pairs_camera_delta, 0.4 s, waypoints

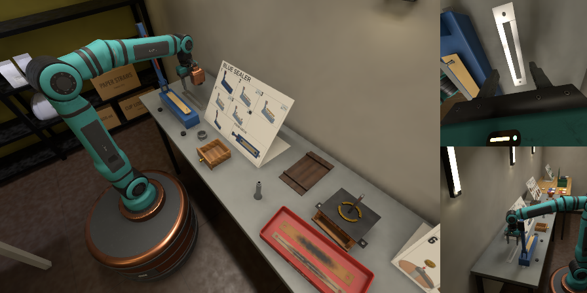R -159 -337 1160, 9 67 73, 82 -47 33, 64. Base. Camera 710, -9 -67 -74

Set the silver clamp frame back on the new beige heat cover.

position x=+8 y=+57 z=+63 rotation rx=+0.1 ry=+0.0 rz=+0.0 | base forward=+0 left=+0 turn_left=+0.0
